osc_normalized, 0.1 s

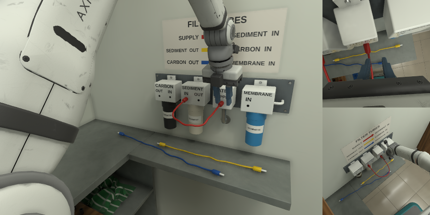R 682 23 258, 28 1 -96, -4 -100 -2, 28. Camera 58 -200 483, 74 58 -35, 60 -80 -6

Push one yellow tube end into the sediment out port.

[-0.021, -0.046, -0.032, 0.026, 0.012, -0.111, 0.50]
